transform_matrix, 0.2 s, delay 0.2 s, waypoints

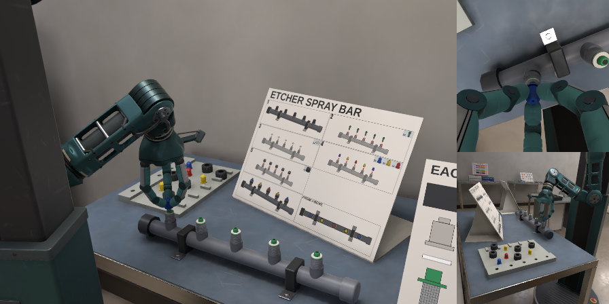R 229 -141 113, 0 0 -100, -98 -20 0, 10, tips 0 -13 152, 12 7 152, -11 6 152. Base. Camera -610 -416 556, 92 15 -37, 14 -99 -6
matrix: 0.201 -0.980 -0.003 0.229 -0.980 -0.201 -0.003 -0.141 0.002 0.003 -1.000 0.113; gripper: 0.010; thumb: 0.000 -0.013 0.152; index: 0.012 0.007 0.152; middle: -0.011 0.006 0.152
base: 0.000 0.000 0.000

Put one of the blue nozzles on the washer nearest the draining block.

matrix: 0.213 -0.977 0.002 0.230 -0.977 -0.213 0.001 -0.141 -0.001 -0.003 -1.000 0.102; gripper: 0.000; thumb: 0.000 -0.006 0.148; index: 0.001 0.000 0.146; middle: -0.001 0.001 0.147
